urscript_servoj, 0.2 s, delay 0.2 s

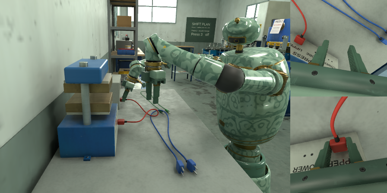R joints 115 28 -113 70 -110 71 -155, 709 -218 57, 37 -1 -93, 1 100 -1, 33. L joints 113 35 -79 78 146 -137 119, 593 224 195, 0 0 -100, -39 92 0, 43. Torso joints 212. Base. Camera 706 1002 441, -10 -95 -29, -99 10 3
servoj([2.0008, 0.4970, -1.9763, 1.2254, -1.9229, 1.2334, -2.7059]) # right
rq_move(179) # right
servoj([1.9686, 0.6070, -1.3770, 1.3557, 2.5408, -2.3849, 2.0745]) # left
rq_move(156) # left
set_torso([0.212])
set_base([0.000, 0.000, 0.0000])

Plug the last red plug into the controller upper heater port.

servoj([2.0062, 0.5008, -1.9771, 1.2366, -1.9236, 1.2369, -2.7009]) # right
rq_move(139) # right
servoj([1.7619, 0.7997, -1.1683, 1.5120, 2.4987, -2.4540, 1.4793]) # left
rq_move(172) # left
